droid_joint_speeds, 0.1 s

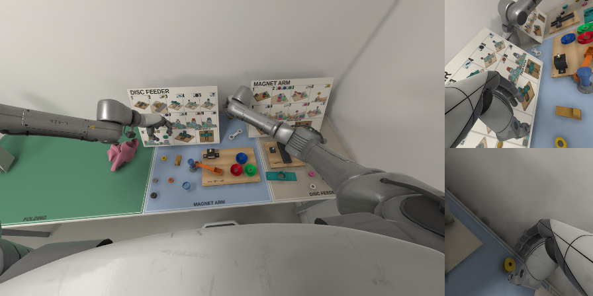R joints 47 22 -51 67 24 -55 43, 790 -115 51, 3 0 -100, 99 16 3, 41, tips 14 22 134, 25 79 135, 7 78 135, -11 44 71. L joints 81 71 -118 116 39 -11 46, 576 238 133, 0 0 -100, -60 80 0, 42, tips 14 -21 134, 26 -79 135, 7 -80 135, -11 -43 71. Torso joints 807. Base. Head -5 57. Camera 120 -5 692, 54 -5 -84, -9 -100 0

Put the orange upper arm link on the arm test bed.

[-0.13, 0.14, -0.04, 0.37, -0.08, -0.12, 0.16, 0.45, -0.004, -0.030, 0.000, 0.000, 0.035, 0.000, 0.000, 0.041, -0.008, 0.000, 0.000, 0.000, -0.30, -0.06, 0.43, 0.13, -0.25, -0.41, 0.30, 0.66, 0.004, -0.025, 0.000, -0.001, 0.027, 0.000, 0.000, 0.025, 0.000, 0.000, 0.000, 0.000, 0.009, 0.000, 0.000, 0.00, 0.00, 0.00]
